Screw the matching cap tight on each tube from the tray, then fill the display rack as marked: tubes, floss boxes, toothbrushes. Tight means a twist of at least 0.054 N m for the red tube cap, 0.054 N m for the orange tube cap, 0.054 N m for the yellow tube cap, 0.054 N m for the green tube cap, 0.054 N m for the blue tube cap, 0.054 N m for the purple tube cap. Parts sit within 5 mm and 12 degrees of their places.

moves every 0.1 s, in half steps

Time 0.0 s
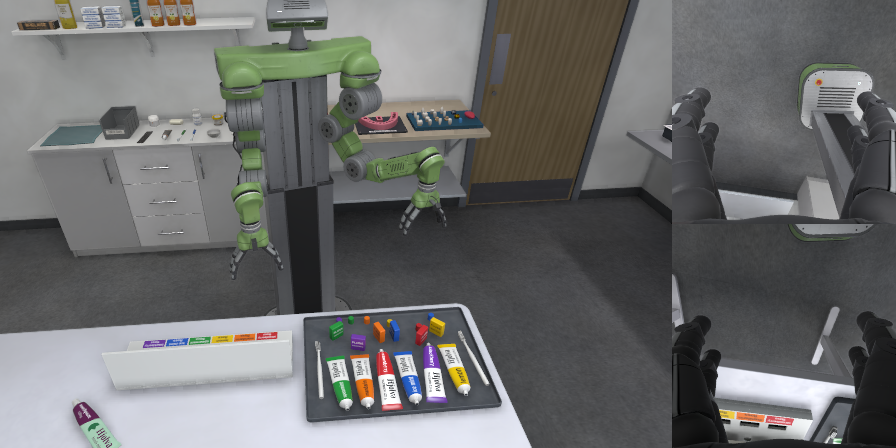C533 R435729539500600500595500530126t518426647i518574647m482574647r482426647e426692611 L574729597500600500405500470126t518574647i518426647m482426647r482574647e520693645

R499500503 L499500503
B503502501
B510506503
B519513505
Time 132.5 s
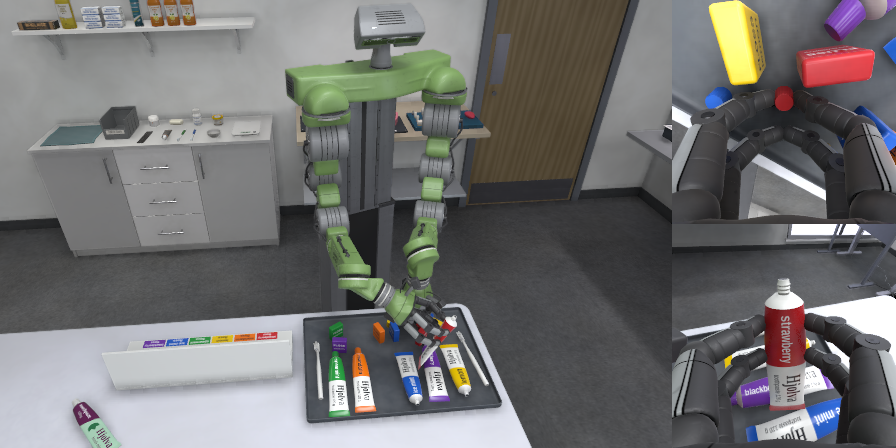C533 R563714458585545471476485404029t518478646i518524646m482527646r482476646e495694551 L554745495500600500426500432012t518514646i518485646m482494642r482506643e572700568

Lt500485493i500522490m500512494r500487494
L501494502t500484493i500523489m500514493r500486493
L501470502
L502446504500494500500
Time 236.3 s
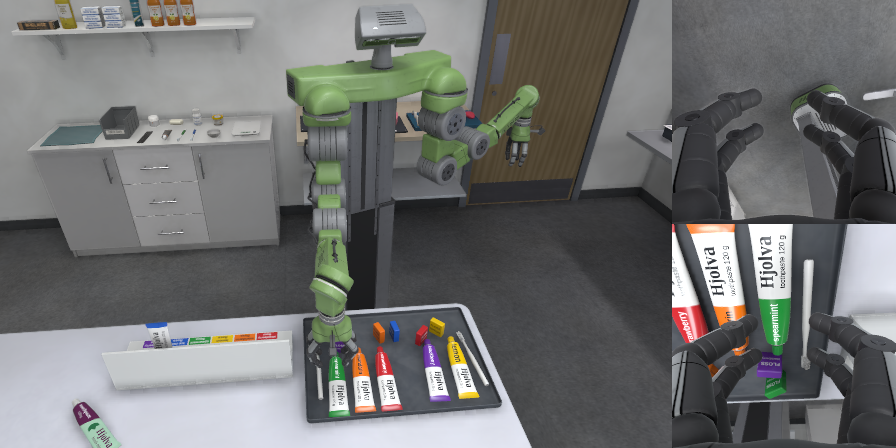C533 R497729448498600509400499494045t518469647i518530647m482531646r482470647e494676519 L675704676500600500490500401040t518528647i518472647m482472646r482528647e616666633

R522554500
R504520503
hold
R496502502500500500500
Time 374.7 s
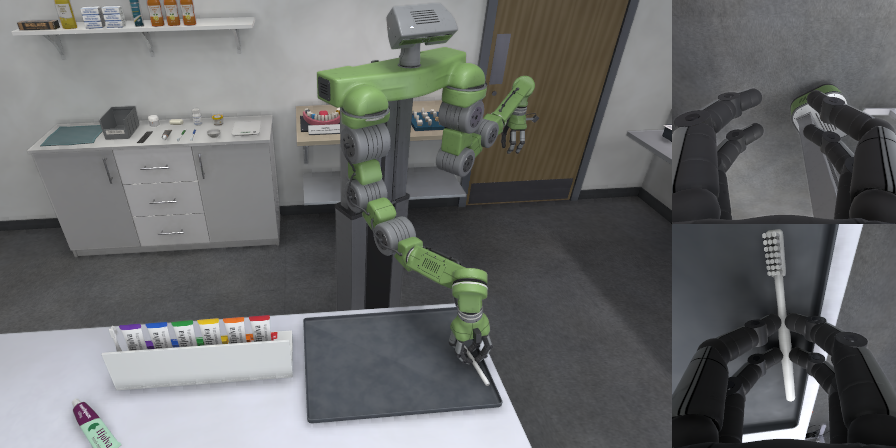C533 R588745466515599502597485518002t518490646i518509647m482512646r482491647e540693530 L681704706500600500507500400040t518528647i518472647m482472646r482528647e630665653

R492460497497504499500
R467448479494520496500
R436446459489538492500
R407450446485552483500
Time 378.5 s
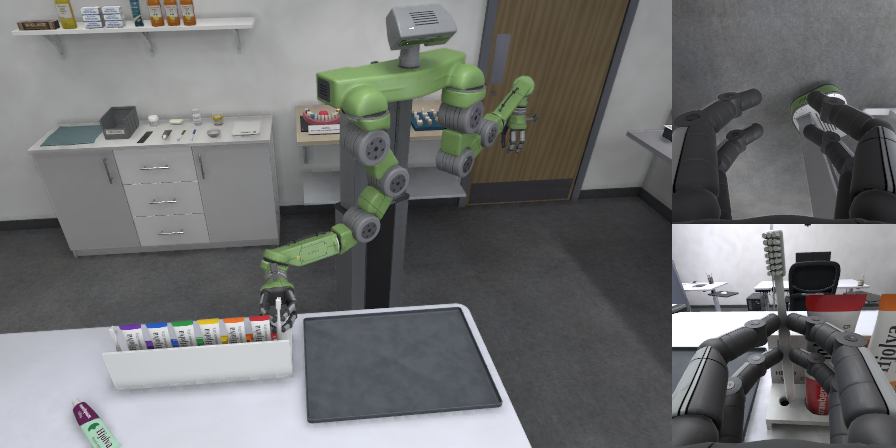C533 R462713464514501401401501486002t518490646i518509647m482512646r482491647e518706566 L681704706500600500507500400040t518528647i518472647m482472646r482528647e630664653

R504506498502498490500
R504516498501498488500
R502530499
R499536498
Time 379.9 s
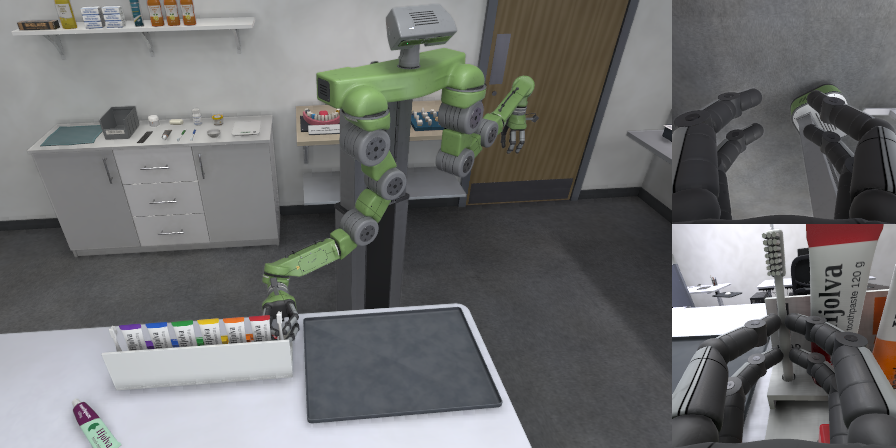C533 R463724464516500401401506484002t518490646i518509647m482512646r482491647e517708565 L681704706500600500507500400040t518528647i518472647m482472646r482528647e630664653

Rt500503499i500496499m500496499r500505498
R500500500500502500500t500501500i500499500m500499500r500500501
Rt500499500i500501500m500501500r500499500
Rt500498500i500502500m500502500r500498500
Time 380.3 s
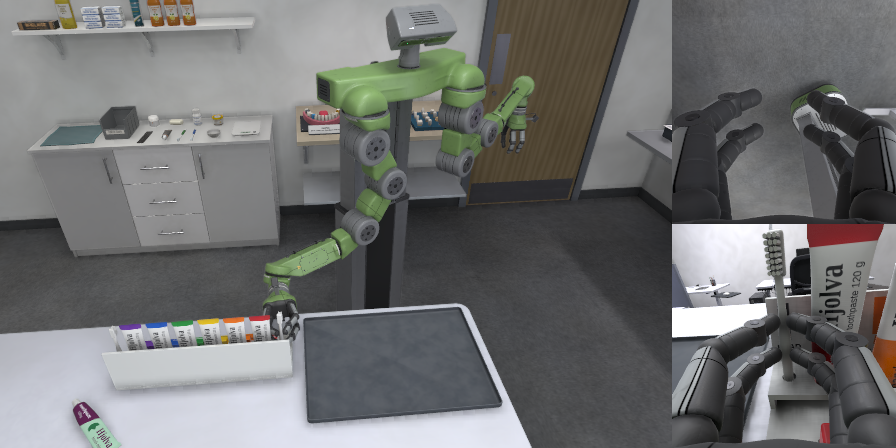C533 R463724464515500401401506485005t518489647i518510647m482513647r482490648e517708566 L681704706500600500507500400040t518528647i518472647m482472646r482528647e630664653

Rt500497499i500502499m500502499r500498499
Rt500497500i500503500m500503500r500497500
Rt500497500i500505500m500503500r500495500
Ri500504500m500501500
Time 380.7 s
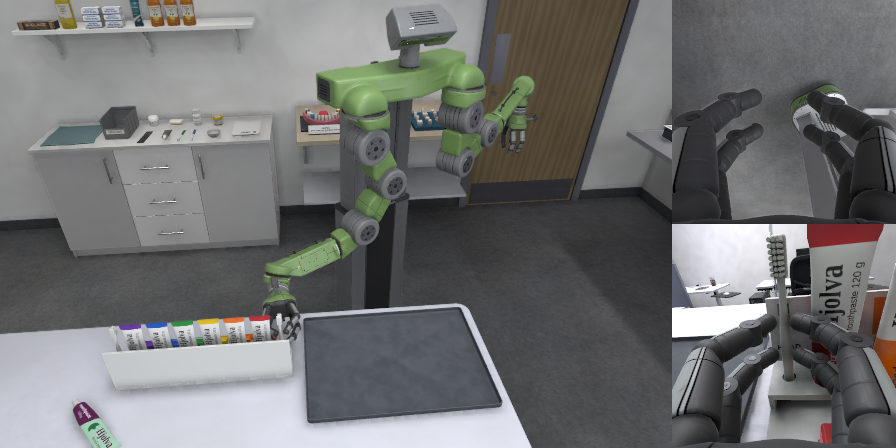C533 R463724464515500401401506485012t518486646i518514647m482516647r482486647e517708566 L681704706500600500507500400040t518528647i518472647m482472646r482528647e630664653

Rt500498500
hold
R497498499
Rr500500499
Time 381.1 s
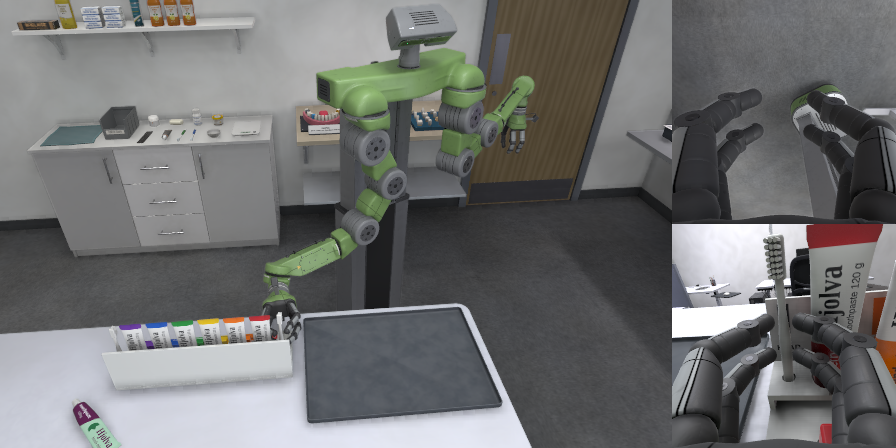C533 R463724464515500401401506485015t518484646i518515647m482516646r482484647e517708566 L681704706500600500507500400040t518528647i518472647m482472646r482528647e630664653

hold
R500502500
R500502500500502500500
R502500499499512498500
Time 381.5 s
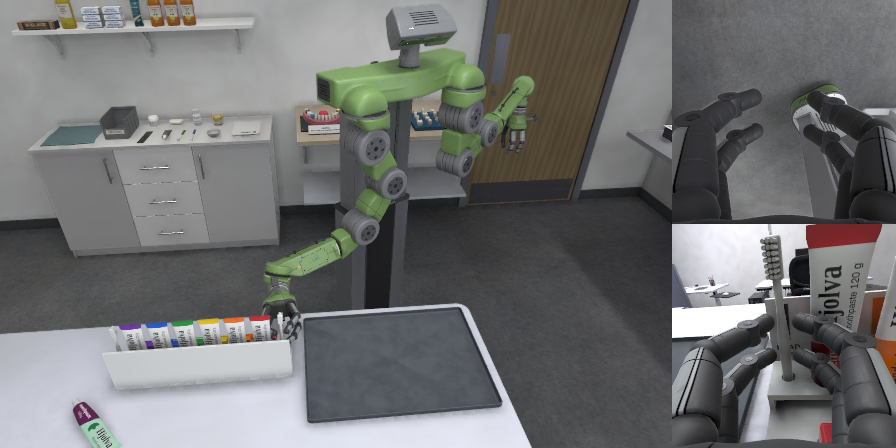C533 R463724464513500401401506487015t518484646i518516647m482516646r482485646e517708566 L681704706500600500507500400040t518528647i518472647m482472646r482528647e630664653

R504500498499522498500
R506500499500532500500
R508500498500538500500t500502500i500497500m500498500r500502500
R506500499500532500500t500504500i500495500m500496500r500504500
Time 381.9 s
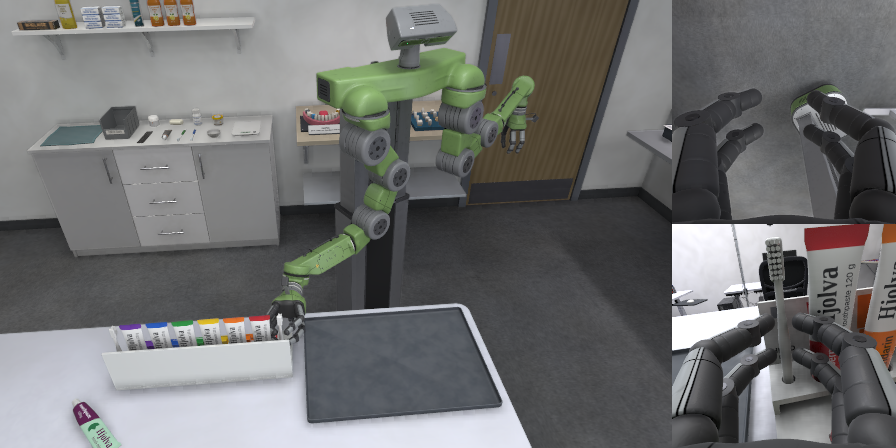C533 R464724463490500401401507510013t518485646i518515647m482515646r482485646e526708573 L681704706500600500507500400040t518528647i518472647m482472646r482528647e630664653

R503502501500522500500t500504500i500495500m500496500
R500502500500512500500t500504500m500495500r500504500
Rt500503499i500495498m500495499r500504499
Rt500501500i500499500m500499500r500501500
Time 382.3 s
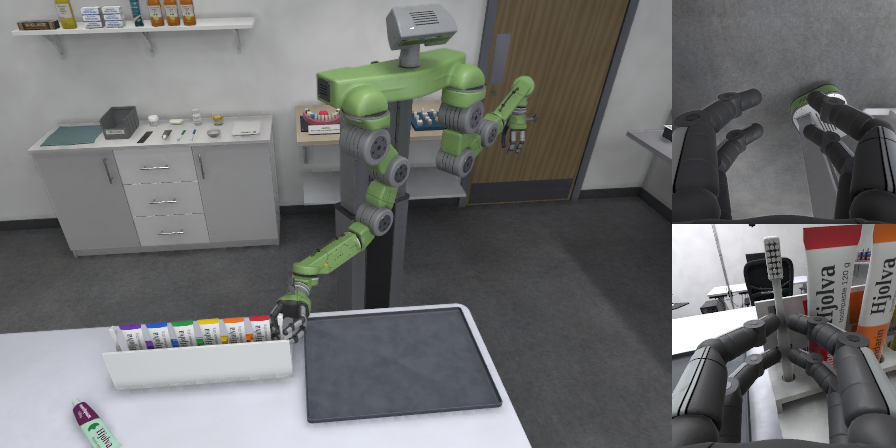C533 R464724464482500402402507518003t518490646i518509646m482510646r482490646e529707577 L681704706500600500507500400040t518528647i518472647m482472646r482528647e630664653

Rt500503499i500494498m500496498r500504498
R499500498500498500500t500505498i500492497m500493497r500507497
R496500497500488500500
R493500499500476500500m500494498
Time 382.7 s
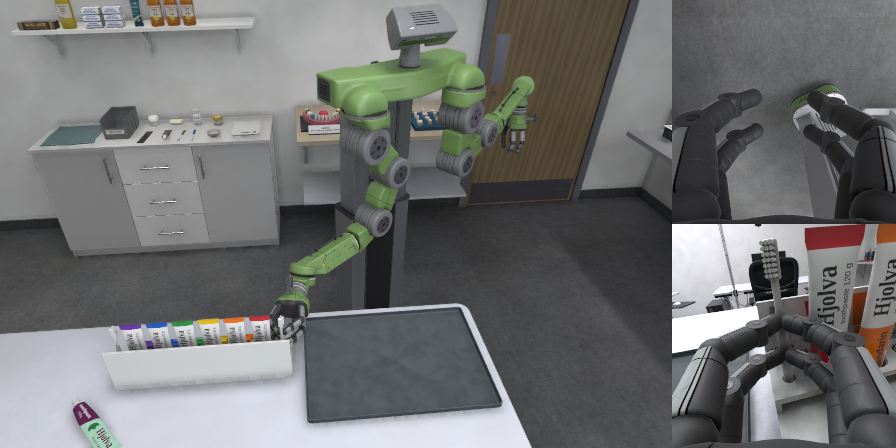C533 R464724463488500401401506512000t518492645i518505645m482508645r482493644e529707575 L681704706500600500507500400040t518528647i518472647m482472646r482528647e630664653

R491500500500466500500t500498502i500505502m500503502r500496503
R490502498500462500500t500494502i500508502m500506502r500492503
R490504498502468499500t500492501i500510501m500508501r500491502
R493502499502478499500t500494500
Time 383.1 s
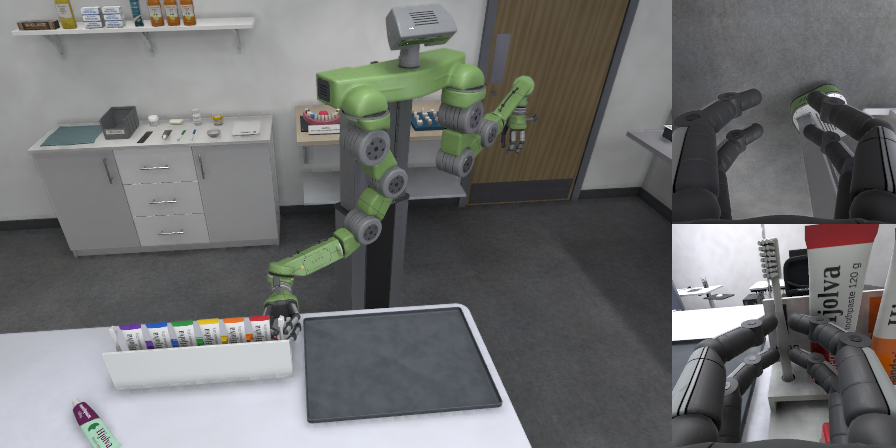C533 R463724463512500401401507488011t518486647i518513646m482513646r482486647e519709567 L681704706500600500507500400040t518528647i518472647m482472646r482528647e630664653

R498500501500488500500i500504500
hold
hold
hold
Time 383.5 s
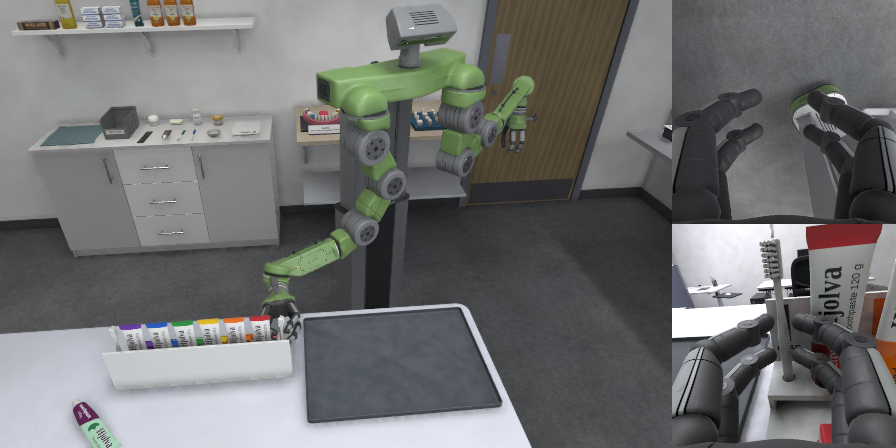C533 R463724464516500401401506485015t518484647i518515646m482515646r482484647e517709566 L681704706500600500507500400040t518528647i518472647m482472646r482528647e630664653

R496502522
R492498545
R491476552
R495452547t500497500i500503500m500503500r500497500
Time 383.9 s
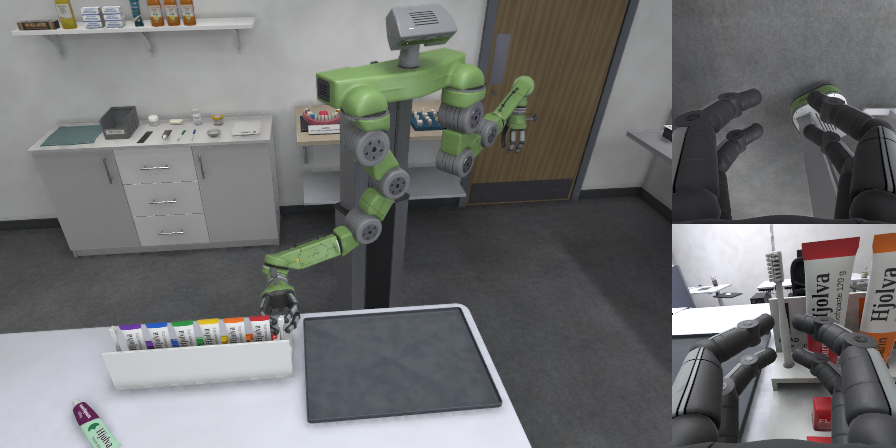C533 R462721473515500401401506485015t518484647i518515646m482516646r482484647e520708567 L681704706500600500507500400040t518528647i518472647m482472646r482528647e630664653

R499442541t500491500i500509500m500509500r500491500
R499444534t500488500i500512500m500512500r500488500
R498466519i500510500
hold
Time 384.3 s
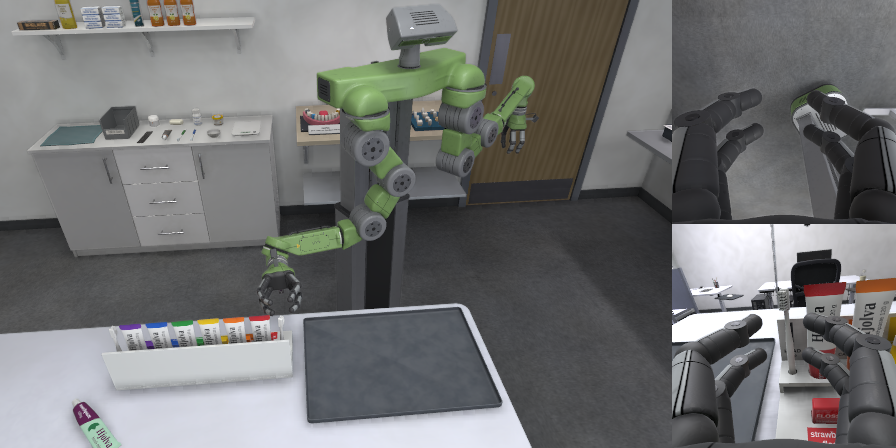C533 R462712479515500401401506485037t518473647i518526646m482526646r482473647e523706569 L681704706500600500507500400040t518528647i518472647m482472646r482528647e630664653

hold
hold
R499500498
hold
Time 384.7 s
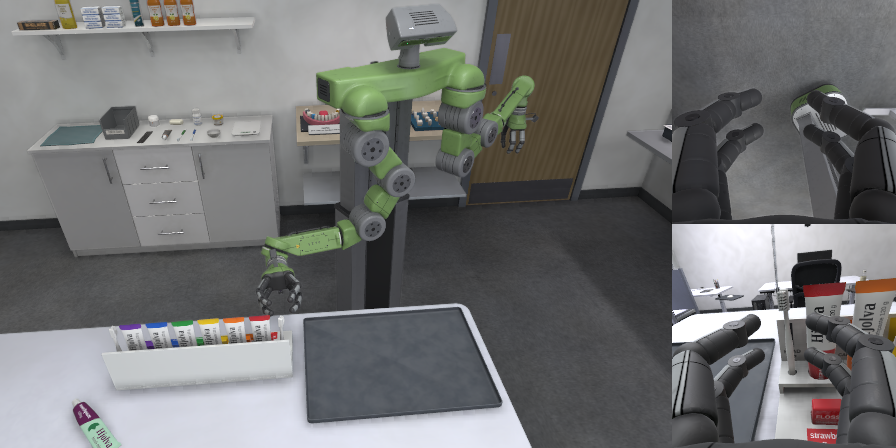C533 R462712479515500401401506485039t518472647i518528646m482528646r482472647e523706569 L681704706500600500507500400040t518528647i518472647m482472646r482528647e630664653

hold
hold
hold
hold
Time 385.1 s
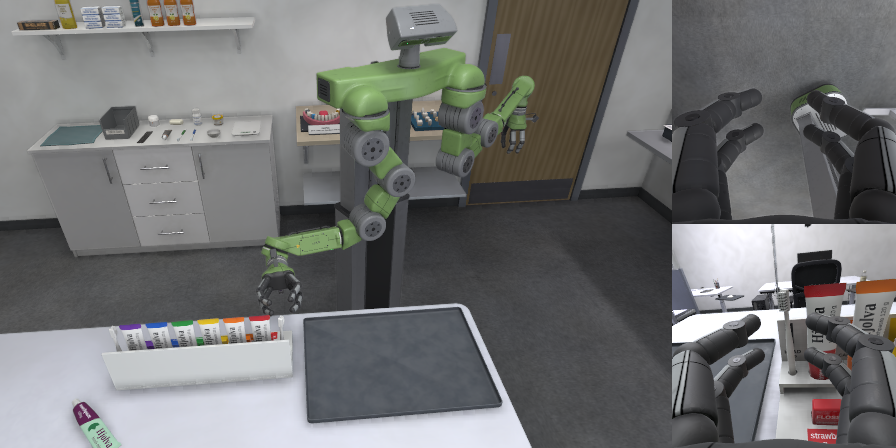C533 R462711479515500401401506485040t518472647i518528646m482528646r482472647e523706569 L681704706500600500507500400040t518528647i518472647m482472646r482528647e630664653

hold
hold
hold
hold
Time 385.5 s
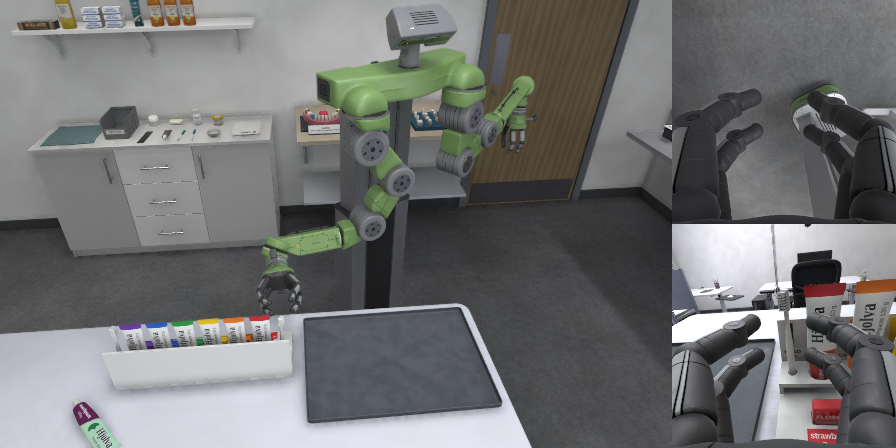C533 R462711479515500401401506485040t518472647i518528646m482528646r482472647e523706569 L681704706500600500507500400040t518528647i518472647m482472646r482528647e630664653

done
